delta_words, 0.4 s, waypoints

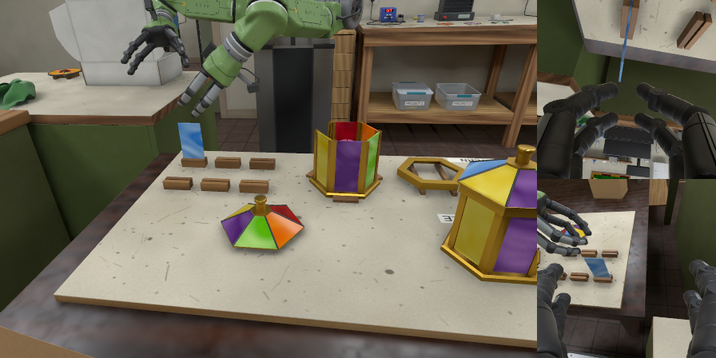R -294 155 940, 4 50 -86, -100 9 1, 126, tips 18 -74 147, 18 74 147, -18 74 147, -18 -74 147. L -180 220 773, -70 71 11, -5 10 -99, 18, tips 18 17 147, 18 -17 147, -18 -17 147, -18 17 147. Base. Camera 395, -2 48 88, 100 4 0

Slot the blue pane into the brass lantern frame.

R right 0 tipaway 0 L left 27 down 19 away 16 tipnear 6 cw 5 tipleft 1 open 1t500500500i500500500m500501499r500500500 B500500500
